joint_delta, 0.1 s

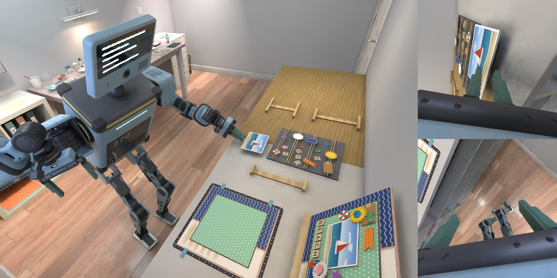R joints 137 89 -64 140 -61 103 -92, 302 -338 246, 22 13 -97, -48 -85 -22, 110. L joints 23 40 2 133 8 -64 -52, 513 390 37, 88 17 -45, -44 -9 -89, 19. Torso joints 362. Base. Camera 985 -454 819, -50 60 -63, 80 60 -7

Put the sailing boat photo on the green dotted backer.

L511493489474488524498500 B500500500
